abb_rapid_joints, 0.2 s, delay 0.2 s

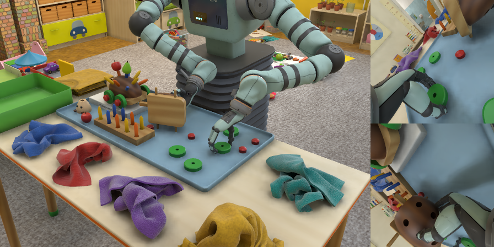R joints 92 -1 -106 89 50 -111 -20, 471 134 81, 97 15 21, 20 4 -98, 34, tips 13 7 104, 13 68 105, 5 38 53. L joints 19 67 -20 106 70 -58 32, 497 362 19, 0 0 -100, -97 26 0, 47, tips 13 -9 105, 20 -68 106, 5 -68 105. Torso joints 192. Base. Camera 1280 909 609, -66 -58 -47, -66 75 -1
T_ROB_R: MoveAbsJ [92.0,-0.8,-106.2,89.3,49.9,-110.7,-20.4], vmax, fine, tool0;
T_ROB_R: g_MoveTo 33.7;
T_ROB_R: Set_thumb [12.7,6.6,104.5];
T_ROB_R: Set_index [12.9,68.0,104.6];
T_ROB_R: Set_middle [5.2,37.7,53.0];
T_ROB_L: MoveAbsJ [18.7,66.9,-19.8,105.9,69.5,-58.1,32.5], vmax, fine, tool0;
T_ROB_L: g_MoveTo 46.8;
T_ROB_L: Set_thumb [13.0,-9.0,104.7];
T_ROB_L: Set_index [19.7,-68.4,105.6];
T_ROB_L: Set_middle [5.4,-68.4,105.2];
Set_torso [192.5];
Set_base [0.0,0.0,0.0];

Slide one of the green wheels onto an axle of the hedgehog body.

T_ROB_R: MoveAbsJ [92.1,-0.8,-106.2,89.3,49.8,-110.7,-20.4], vmax, fine, tool0;
T_ROB_R: g_MoveTo 19.0;
T_ROB_R: Set_thumb [14.4,36.6,98.4];
T_ROB_R: Set_index [15.1,43.0,100.3];
T_ROB_R: Set_middle [5.2,37.7,52.9];
T_ROB_L: MoveAbsJ [24.6,68.4,-20.7,107.0,74.9,-62.9,34.1], vmax, fine, tool0;
T_ROB_L: g_MoveTo 31.6;
T_ROB_L: Set_thumb [13.8,-19.8,103.6];
T_ROB_L: Set_index [19.0,-62.2,104.5];
T_ROB_L: Set_middle [5.4,-62.3,104.2];
Set_base [0.0,0.2,0.0];
